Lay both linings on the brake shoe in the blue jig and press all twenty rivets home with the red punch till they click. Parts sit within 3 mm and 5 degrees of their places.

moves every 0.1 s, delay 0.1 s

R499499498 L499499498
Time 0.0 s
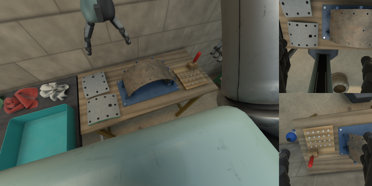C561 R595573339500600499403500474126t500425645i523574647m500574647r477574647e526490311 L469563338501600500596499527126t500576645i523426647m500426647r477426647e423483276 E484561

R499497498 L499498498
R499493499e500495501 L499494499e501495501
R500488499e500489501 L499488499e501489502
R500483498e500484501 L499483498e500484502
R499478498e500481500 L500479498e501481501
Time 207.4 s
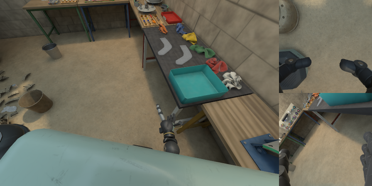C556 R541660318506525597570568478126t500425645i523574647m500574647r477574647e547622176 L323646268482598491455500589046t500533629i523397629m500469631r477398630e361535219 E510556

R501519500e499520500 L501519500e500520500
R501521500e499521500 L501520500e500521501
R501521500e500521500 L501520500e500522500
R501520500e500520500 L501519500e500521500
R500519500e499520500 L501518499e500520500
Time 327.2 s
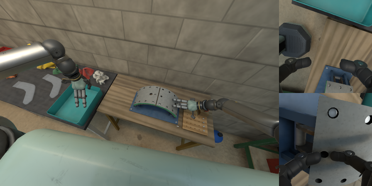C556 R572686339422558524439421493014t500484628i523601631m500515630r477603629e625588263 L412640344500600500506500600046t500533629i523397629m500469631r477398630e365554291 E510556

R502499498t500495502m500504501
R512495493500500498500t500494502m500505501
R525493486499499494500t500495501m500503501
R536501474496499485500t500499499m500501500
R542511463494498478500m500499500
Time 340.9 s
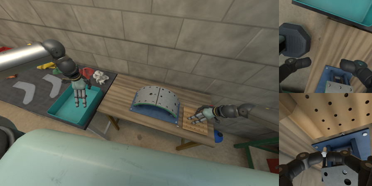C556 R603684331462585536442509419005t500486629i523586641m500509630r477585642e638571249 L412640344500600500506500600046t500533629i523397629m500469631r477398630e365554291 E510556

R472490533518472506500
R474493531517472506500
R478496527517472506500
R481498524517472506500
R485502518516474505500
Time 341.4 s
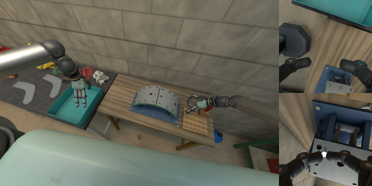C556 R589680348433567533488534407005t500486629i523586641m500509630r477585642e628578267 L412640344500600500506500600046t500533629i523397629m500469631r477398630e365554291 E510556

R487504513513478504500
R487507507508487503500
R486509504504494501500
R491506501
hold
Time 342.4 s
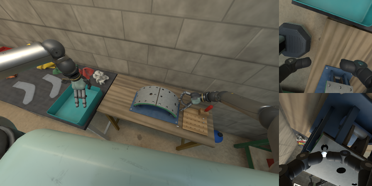C556 R581684354422558524511549414005t500486629i523586641m500509630r477585642e618585277 L412640344500600500506500600046t500533629i523397629m500469631r477398630e365554291 E510556

R495502501
R495501500
R496501500
R496502500
R496502500
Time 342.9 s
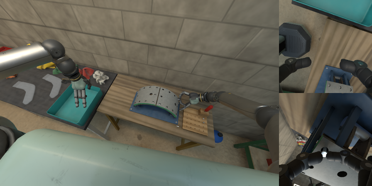C556 R579686355422558524511549414005t500486629i523586641m500509630r477585642e616587278 L412641344500600500506500600046t500533629i523397629m500469631r477398630e365554291 E510556

R496502500
R496502500
R496502500
R498501500
R500499498
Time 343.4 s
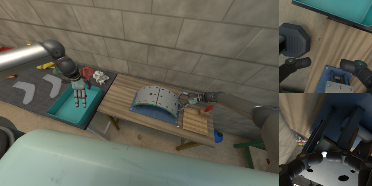C556 R578687356422558524510549414005t500487628i523586641m500509630r477585642e615588279 L412640344500600500506500600046t500533629i523397629m500469631r477398630e365554291 E510556

hold
R500499499
hold
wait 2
Rt500502499m500497499
R499500499t500501500m500499500
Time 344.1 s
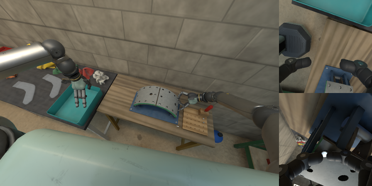C556 R578687355422558524511549414005t500487628i523586641m500509630r477585642e615588278 L412640344500600500506500600046t500533629i523397629m500469631r477398630e365554291 E510556

Rt500499500m500501500
hold
Rt500498500m500502500
hold
Rt500496500m500504500
Rt500495501m500505501
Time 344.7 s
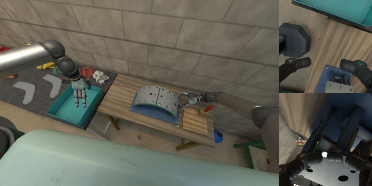C556 R578687355422558524511549414007t500486628i523586641m500510630r477585642e615588279 L412641344500600500506500600046t500533629i523397629m500469631r477398630e365554291 E510556

Rt500495501
Rt500496501m500504501
hold
hold
hold
R508492496499503500500t500496501i500503498m500505501r500503498
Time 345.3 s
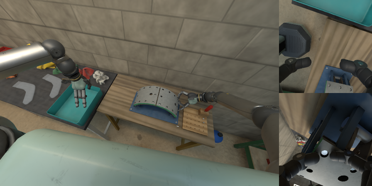C556 R578687355422558524511549414016t500481628i523586641m500514630r477585642e615588278 L412640344500600500506500600046t500533629i523397629m500469631r477398630e365554291 E510556

R517485492496507499500t500494501i500510494m500507501r500510494
R520484488491514497500t500498501i500511493m500504501r500513491
R516486484487522496500t500501500i500511492m500501500r500512491
R518486480485526495500i500508494m500499500r500508493
R522486478484527494500t500502500r500505496
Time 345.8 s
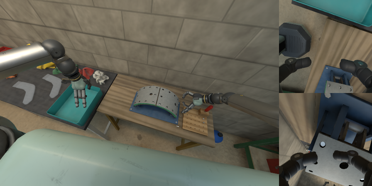C556 R587680349435568534485533407023t500479629i523599632m500520631r477599632e630578264 L412640344500600500506500600046t500533629i523397629m500469631r477398630e365554291 E510556

R525488476484527494500i500503497r500503497
R527490473484526495500
R530493471484526495500i500501499r500501499
R531495471484526495500
R532499470484526495500
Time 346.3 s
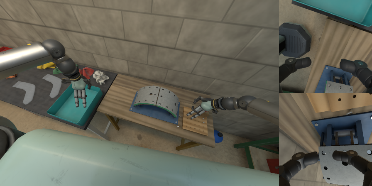C556 R603675335462585537442509419022t500480629i523602629m500519631r477602629e639568247 L412640344500600500506500600046t500533629i523397629m500469631r477398630e365554291 E510556

R532504471484526495500
R531509472484527494500
R529515473483527494500
R526523476484527495500e496505514
R524530479484527495500
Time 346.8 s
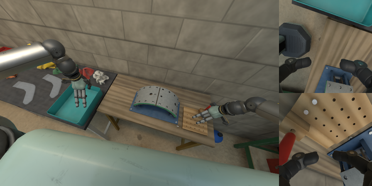C556 R620683320487597522410497457022t500480629i523602629m500519631r477603629e640567245 L412640344500600500506500600046t500533629i523397629m500469631r477398630e365554292 E510556

R519537483484526494500
R514542487485524494500
R509538491488519496500
R505530495493512497500
R502522497497506498500
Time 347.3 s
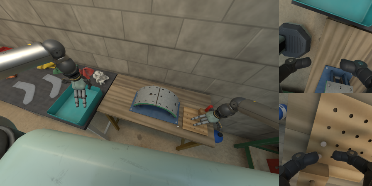C556 R627703313499600501400499494022t500480629i523602629m500519631r477603629e632578258 L412641344500600500506500600046t500533629i523397629m500469631r477398630e365554291 E510556

R501517498
R500509499
R499503499500500500500
R500499499
hold
hold
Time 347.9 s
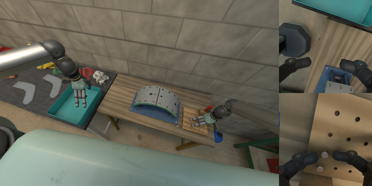C556 R627708313500600500400500496022t500480629i523602629m500519631r477603629e630582260 L412641344500600500506500600046t500533629i523397629m500469631r477398630e365554291 E510556

hold
R500499500t500503500m500496500
R500500500t500505500m500495500
R500500500m500495500
Rt500504500m500495500
Rt500503500m500495500
Rt500503500m500495500
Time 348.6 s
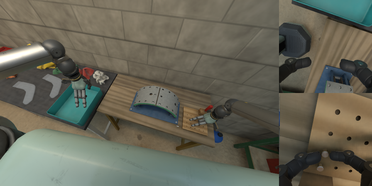C556 R627708314500600500400500496011t500484629i523602629m500513631r477603629e630582261 L412641344500600500506500600046t500533629i523397629m500469631r477398630e365554291 E510556

Rt500504500m500495500
Rt500500499m500498499
R500499499t500501498i500496503m500495497r500497503
R500498499t500502498i500494505m500495496r500495505
R500496499t500504498i500494505m500495497r500494505
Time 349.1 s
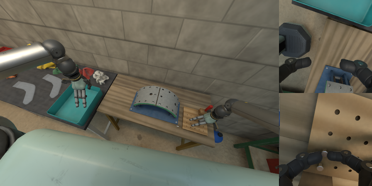C556 R627707314500600500400500496005t500486629i523600631m500509630r477601630e630582261 L412641344500600500506500600046t500533629i523397629m500469631r477398630e365554291 E510556

R500492499i500494505r500494505
R499482500i500494505r500494505
R494474503500500502500t500503498i500493505r500494505
R480471514502500508500i500495503r500496503
R467472526503501513500i500498501r500499500e499491509
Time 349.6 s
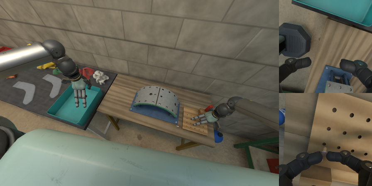C556 R625699315498600501400498496005t500486629i523591638m500509630r477593638e633577258 L412641344500600500506500600046t500533629i523397629m500469631r477398630e365554291 E510556

R459474532503502515500i500497501r500501499e495494515
R457474534504502516500i500496502r500499500
R458475533504502516500r500496503
R458475533504502516500
R458475533504502515500
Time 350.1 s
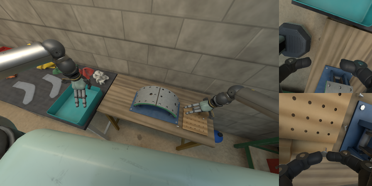C556 R603685333470595508405470499005t500486629i523586641m500509630r477590639e630575265 L412641344500600500506500600046t500533629i523397629m500469631r477398630e365554291 E510556

R458474533504502515500r500499500
R458475533504502516500r500502499
R459476532504502516500r500501499
R463481527504501513500
R469487521503501510500m500496499r500502498
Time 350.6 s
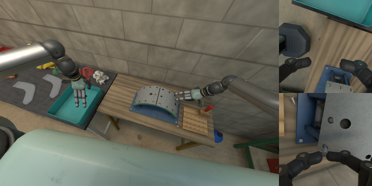C556 R580672352445582516417444499005t500486629i523586641m500509630r477589640e624578273 L412640344500600500506500600046t500533629i523397629m500469631r477398630e365554291 E510556

R479497513502501506500
R486505506501500503500
R493505501
R498502499
hold
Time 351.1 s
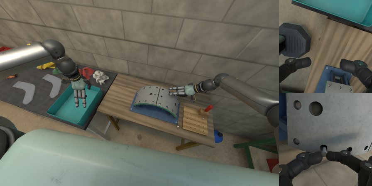C556 R571671358439577518421438498005t500486629i523586641m500509631r477587641e621581276 L412640344500600500506500600046t500533629i523397629m500469631r477398630e365554291 E510556

hold
hold
R500501500
R499503501
R497504501
R497504500
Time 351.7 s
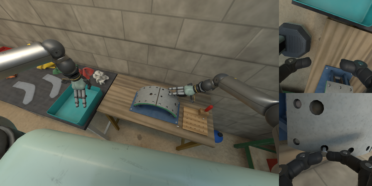C556 R570673358439577518421438498005t500486629i523586641m500509631r477587641e619581277 L412640344500600500506500600046t500533629i523397629m500469631r477398630e365554291 E510556

R497504499
R498503499
R498503500
R497503500
R496503499
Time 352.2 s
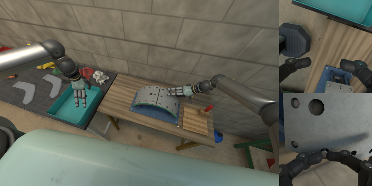C556 R569675359439577518421438498005t500486629i523586641m500509631r477587641e618583278 L412640344500600500506500600046t500533629i523397629m500469631r477398630e365554291 E510556

R497503499
R498502500
R500499499
hold
hold
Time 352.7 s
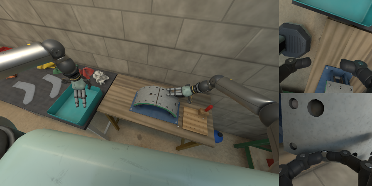C556 R568676359439577518421438498005t500486628i523586641m500509631r477587641e618583279 L412640344500600500506500600046t500533629i523397629m500469631r477398630e365554291 E510556

hold
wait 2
Rt500502499m500497498r500503498
R499500499t500501500m500499500r500501500
Rt500499500m500501500
hold
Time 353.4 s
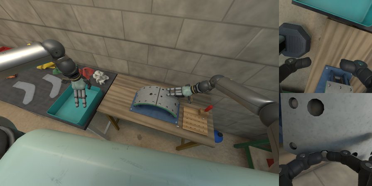C556 R568676359439577518421438498005t500486628i523586641m500509631r477588641e618583278 L412640344500600500506500600046t500533629i523397629m500469631r477398630e365554291 E510556

Rt500498500m500502500r500499500
Rt500498500r500498501
Rt500495501i500501499m500506501
Rt500494501m500506501
Rt500494501m500506501
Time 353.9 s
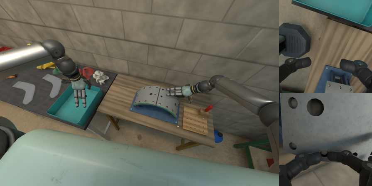C556 R568676359439577518421438498012t500483628i523586640m500512630r477586642e618583278 L412640344500600500506500600046t500533629i523397629m500469631r477398630e365554291 E510556

Rt500495501m500505501
Rt500496501
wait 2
Rt500501501i500516489m500500499r500517487
R501498498t500503500i500512492m500498499r500513491
R510489494500500498500t500502500i500509493m500499499r500511492
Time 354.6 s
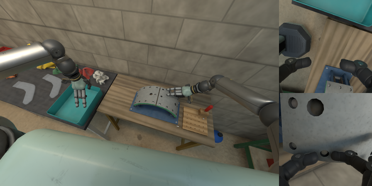C556 R568676359439577518421438498019t500480628i523595635m500516630r477594637e618583278 L412640344500600500506500600046t500533629i523397629m500469631r477398630e365554291 E510556

R521478489500500494500t500501500i500505496m500501500r500506495
R535471480500500488500t500499501m500503501
R546471470499499484500
R553476465499499484500i500501499
R554484464499499485500
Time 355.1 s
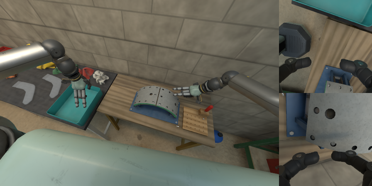C556 R585664349455587517411454498020t500480629i523602629m500518630r477602630e631571265 L412640344500600500506500600046t500533629i523397629m500469631r477398630e365554291 E510556

R555494464499499486500
R554504465499499486500
R552517466499499487500
R547529469499499487500e506498483
R541543473499500487500
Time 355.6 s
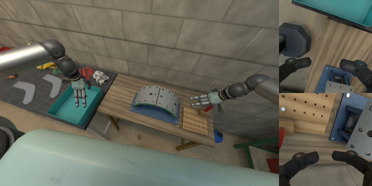C556 R615667331478596515402479497020t500480629i523603629m500518630r477602629e638566251 L412640344500600500506500600046t500533629i523397629m500469631r477398630e365554291 E510556

R532551479499500489500
R522558485499499490500
R516560490500499491500
R509551494500500493500
R505539496
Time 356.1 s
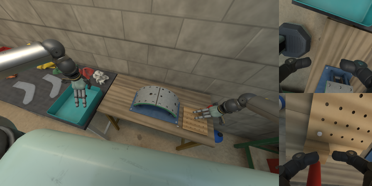C556 R629696322496599513400497496020t500480629i523603629m500518630r477602629e634578254 L412640344500600500506500600046t500533629i523397629m500469631r477398630e365554291 E510556

R501527499501500498500
R500519500
R499509500
hold
hold
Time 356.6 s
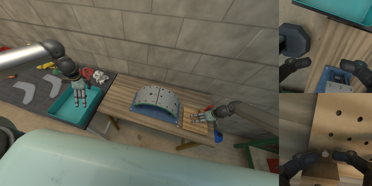C556 R630707321499599514400500496020t500480629i523603629m500518630r477602629e631583257 L412640344500600500506500600046t500533629i523397629m500469631r477398630e365554291 E510556

R500499500
hold
Rt500503500m500498500
Rt500506500m500495500
R499499500
Rm500495500
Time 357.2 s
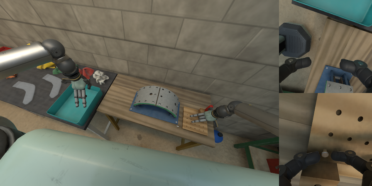C556 R630707322499599514400500496013t500484629i523603629m500514630r477602629e631583257 L412640344500600500506500600046t500533629i523397629m500469631r477398630e365554291 E510556

R500499500t500503500m500495500
Rt500503500m500495500
Rt500504499m500495500
Rt500500499i500499501m500498499
Rt500502498i500496504m500495497r500497502
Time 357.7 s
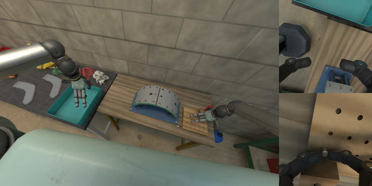C556 R630707322499599514400500496006t500487630i523602629m500511631r477602629e631583257 L412640344500600500506500600046t500533629i523397629m500469631r477398630e365554291 E510556

Ri500494505r500495505
R500498499t500503498i500494505m500495497r500494505
R500496499i500494505m500495498r500494505
R500492499i500494505r500494505
R499482499i500494504r500495504
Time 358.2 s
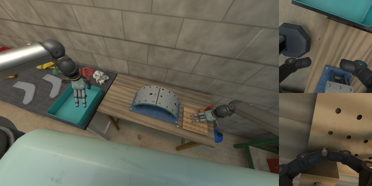C556 R630706322499599514400500496005t500487629i523595636m500510630r477595636e631582257 L412640344500600500506500600046t500533629i523397629m500469631r477398630e365554291 E510556

R498469500i500498501r500497502
R494455502500500502500r500499500e511475493
R490444504499501503500i500497502r500501499
R484440507499501504500
R478442511499501505500
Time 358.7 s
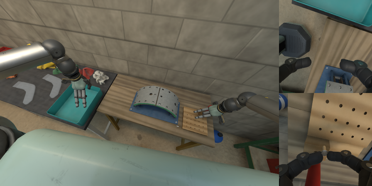C556 R625681325496599514400496497005t500487629i523590639m500510631r477589640e637570252 L412641344500600500506500600046t500533629i523397629m500469631r477398630e365554291 E510556

R471448515499501506500
R464454520499501506500
R456463524499501507500
R452472526499501507500
R448481528499500507500e484500536
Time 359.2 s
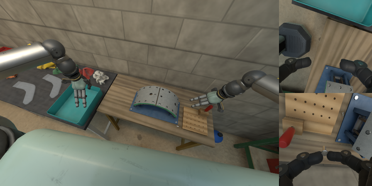C556 R605659336485598513401485499005t500487629i523588640m500510631r477589640e635565259 L412641344500600500506500600046t500533629i523397629m500469631r477398630e365554291 E510556

R447489529499500506500e480502539
R446496530499501507500e477506538
R447502529499501507500
R447505529500501507500
R448508528500501508500
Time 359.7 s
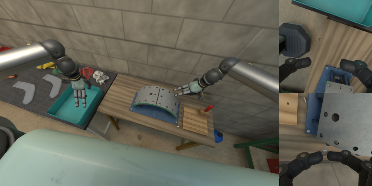C556 R576657353473595511404472500005t500487629i523588640m500510631r477589640e623568278 L412640344500600500506500600046t500533629i523397629m500469631r477398630e365554291 E510556

R455508524499501509500
R464507519500501508500
R477509511500501505500
R488513504
R497508500
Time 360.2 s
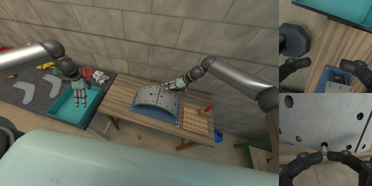C556 R559663362462592510408462502005t500487629i523588640m500510631r477589640e612574288 L412640344500600500506500600046t500533629i523397629m500469631r477398630e366554291 E510556

R500502498
hold
hold
R501499499
R501501500t500502499m500494496
R500503502
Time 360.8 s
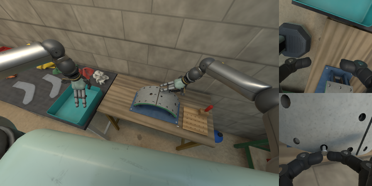C556 R558664362462592511408462502005t500487629i523588640m500510631r477589640e612575288 L412640344500600500506500600046t500533629i523397629m500469631r477398630e365554291 E510556

R499504502
R499504501
R499504499
R499504499
R499504499
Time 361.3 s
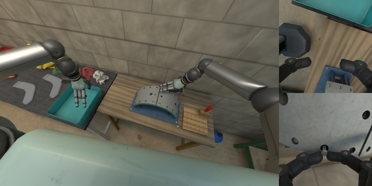C556 R558666363462592511408462502005t500486629i523588640m500509630r477589640e610576289 L412640344500600500506500600046t500533629i523397629m500469631r477398630e365554291 E510556

R499504499
R499504498
R499504498
R499503499
R501499499
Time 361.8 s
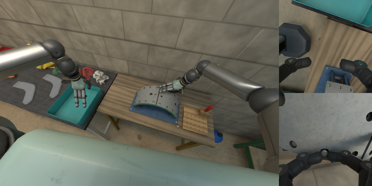C556 R557669363462592511408462502006t500486629i523588640m500510630r477589640e609577290 L412640344500600500506500600046t500533629i523397629m500469631r477398630e365554291 E510556

hold
R500499499
hold
hold
hold
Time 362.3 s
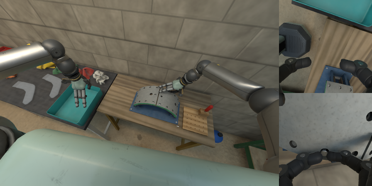C556 R557668363463592511407462502006t500486629i523588640m500509630r477589640e609577289 L412640344500600500506500600046t500533629i523397629m500469631r477398630e365554291 E510556

R500500499m500496498r500503498
Rt500501500m500499500r500501499
Rt500499500m500501500r500501500
R500501499
Rt500498500m500501500r500501499
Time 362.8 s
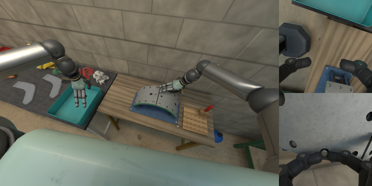C556 R557668363463592511407462502006t500486629i523588640m500510630r477589640e609577290 L412640344500600500506500600046t500533629i523397629m500469631r477398630e365554291 E510556

Rm500502500r500499500
Rt500495501m500504500r500498502
R500499499t500491501i500505497m500510500r500503498
R501497498t500485503i500509493m500514501r500509494
R504494497t500482502i500509493m500514501r500511492
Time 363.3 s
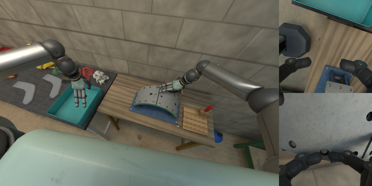C556 R557668363463592511407462502017t500482628i523591638m500516630r477590639e609577290 L412640344500600500506500600046t500533629i523397629m500469631r477398630e365554291 E510556

R512486495t500483501i500504496m500511500r500509493
R522481491500500498500t500492499i500504496m500507500r500506495
R539488485499500495500t500498499m500504500r500504496
R554498479498500493500t500502499i500505496
R561502476497500492500t500502500r500502498
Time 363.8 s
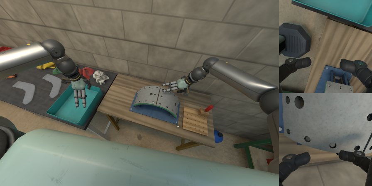C556 R570663359467594510406467503046t500466628i523593637m500530630r477600631e618573283 L412640344500600500506500600046t500533629i523397629m500469631r477398630e366554291 E510556

R562503476497500491500r500504496
R561504476497500490500r500504496
R559504476497500491500i500504497
R560503476497500491500e512491486
R561503476498500490500i500504497e512490487
